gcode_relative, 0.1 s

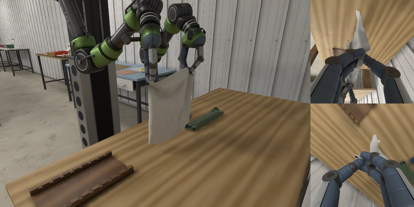R 566 -192 1152, 11 -9 -99, -76 63 -14, 0, tips 0 -4 143, 12 5 147, -12 -2 145. L 570 4 1152, 15 -36 -92, 98 17 9, 0, tips 0 4 145, 12 -3 146, -12 -6 148. Base. Camera 974 -609 1279, -65 68 -34, 73 69 -1

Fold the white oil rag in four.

T2 G91 G1 X0.0 Y0.0 Z0.0 A0.0 B0.0 C0.0 S0.3
